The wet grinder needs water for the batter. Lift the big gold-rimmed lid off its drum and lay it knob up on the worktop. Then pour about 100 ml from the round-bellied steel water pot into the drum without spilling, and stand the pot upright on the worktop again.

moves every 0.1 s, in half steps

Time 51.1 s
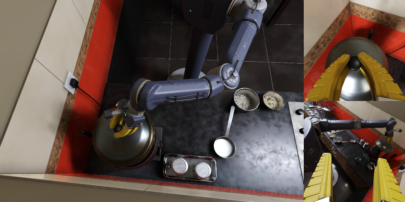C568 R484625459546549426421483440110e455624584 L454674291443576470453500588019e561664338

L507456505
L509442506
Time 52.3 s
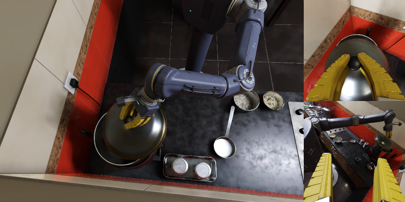C568 R483625459546549426421483440110e455624584 L469662297442576470454500589018e576661331

L603500541502506500500
L603500541502506500500
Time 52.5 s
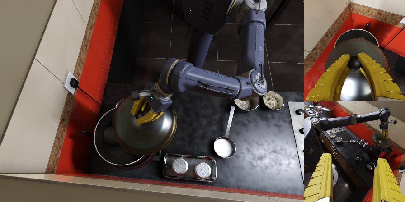C568 R484625459546549426421483440110e455624584 L480662301441575471455500590018e587664328

L603500541502506500500
L603498543
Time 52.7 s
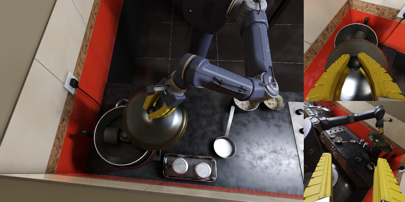C568 R484625459546549426421483440110e455624584 L491662306440575472457500590018e598665325

L603498543502504500500
L603500541500504502500
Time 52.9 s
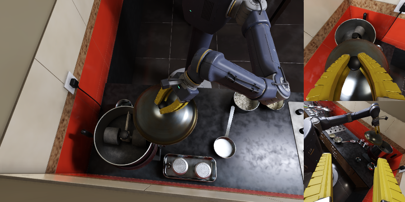C568 R484625459546549426421483440110e455624584 L502662310440575472458500591018e609667324

L603506541500506502500
L601518541e594528504
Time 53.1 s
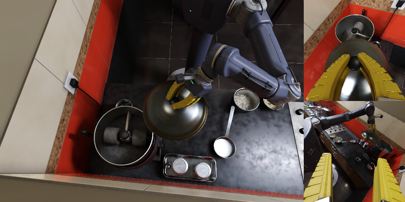C568 R484625459546549426421483440110e455624584 L513663315438574473460500591018e620669324

L594534538502506500500
L581558532502506500500
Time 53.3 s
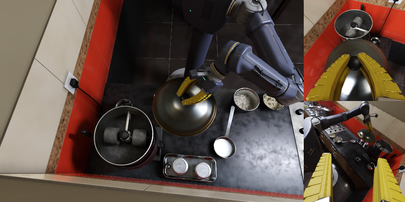C568 R484625459546549426421483440110e455624584 L523666319438574474461499592018e630673325

L568576527500504500500
L551592522500504500500
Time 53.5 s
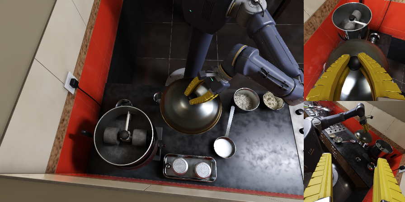C568 R484625459546549426421483440110e455624584 L531674322437573475463499593018e640678327

L535600514502504500500
L524604508502504500500
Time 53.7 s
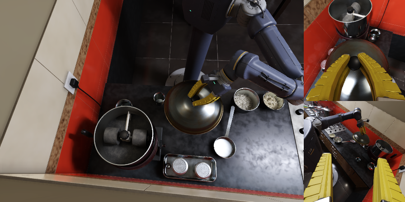C568 R484625459546549426421483440110e455624584 L535685323436573476464499593018e647684329

L517606507500504500500
L516606507500504502500
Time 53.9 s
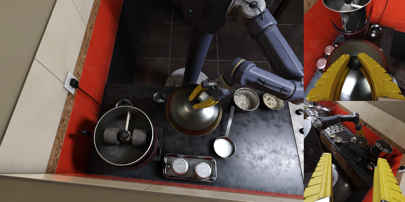C568 R484625459546549426421483440110e455624584 L537697324436573477465499594018e653690332

L516606507500504502500
L517606507
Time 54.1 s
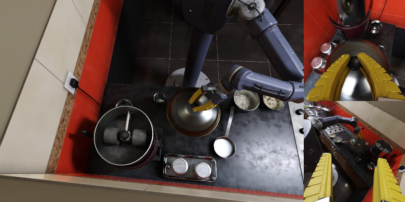C568 R484625459546549426421483440110e455624584 L538709325435572478467499594018e658694335

L516606507500502500500
L513606506500504500500
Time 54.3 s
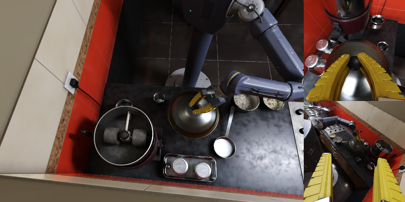C568 R484625459546549426421483440110e455624584 L540721325434572478468499595018e663698338

L513606506
L511606504500502500500
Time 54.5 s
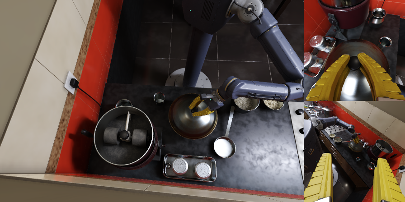C568 R484625459546549426421483440110e455624584 L541733326434572479469499595018e666702341

L507604503
L504604501
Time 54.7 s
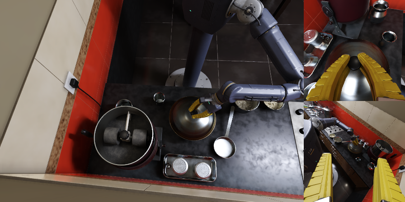C568 R484625459546549426421483440110e455624584 L542744326433572480470499595018e667706343

L502596502
L500576502
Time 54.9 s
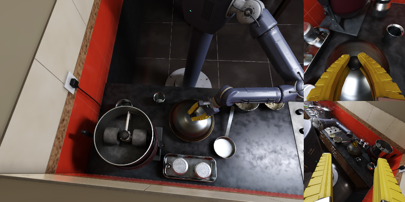C568 R484625459546549426421483440110e455624584 L542755326434572480470499595018e667711345

L500554500
L502536500
